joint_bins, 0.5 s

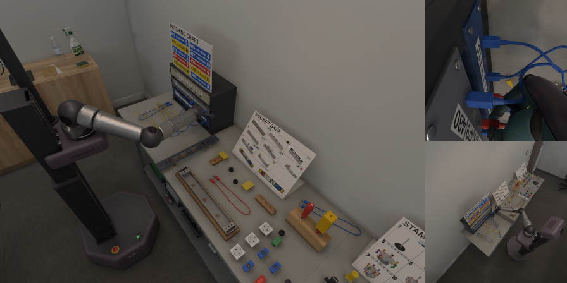R joints 42 106 84 63 131 -47 -54, 728 86 933, 55 84 1, -21 15 -97, 0, tips 10 35 124, 16 55 126, 6 45 63, -10 42 56, -22 41 51. Torso joints 801. Base. Camera 109 -998 1842, 41 58 -70, 83 -56 2

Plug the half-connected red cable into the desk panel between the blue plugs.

128 128 128 128 128 128 128 0 129 136 123 130 119 122 128 128 128 128 128 128 128 128 128 128 128 128 128
